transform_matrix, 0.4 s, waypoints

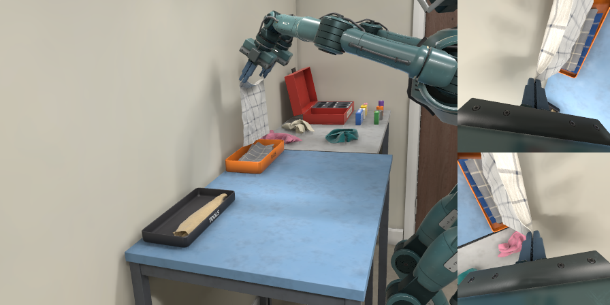R 683 -196 312, 56 -1 -83, 83 1 56, 2. L 677 20 326, 58 0 -82, -82 0 -58, 2. Base. Camera 125 1398 499, 40 -87 -28, -92 -40 -7
right matrix: -0.008 0.827 0.562 0.683 1.000 0.013 -0.005 -0.196 -0.011 0.562 -0.827 0.312; gripper: 0.002
left matrix: -0.004 -0.816 0.578 0.677 -1.000 0.004 0.000 0.020 -0.002 -0.578 -0.816 0.326; gripper: 0.002
base: 0.000 0.000 0.000

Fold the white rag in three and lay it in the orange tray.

right matrix: -0.008 0.798 0.603 0.697 1.000 0.010 -0.001 -0.196 -0.007 0.603 -0.798 0.308; gripper: 0.000
left matrix: -0.004 -0.786 0.618 0.692 -1.000 0.003 -0.002 0.020 -0.001 -0.618 -0.786 0.322; gripper: 0.000
